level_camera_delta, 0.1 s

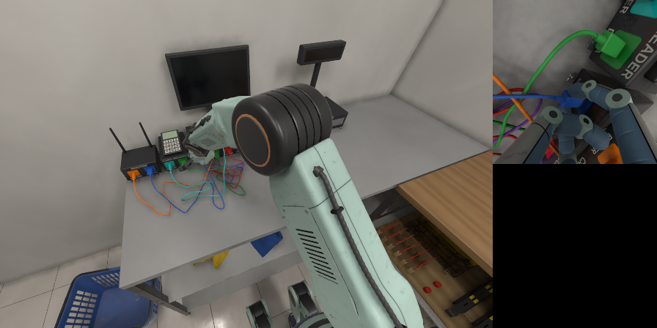R -183 564 561, -19 83 52, -28 -55 78, 24, tips 0 29 102, 15 -8 141, -13 -9 141. Base. Head -21 47. Camera 603, 0 73 68, 100 0 0

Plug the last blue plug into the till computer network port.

R497498505500500500485t500500500i475505490m523505490 B500500500
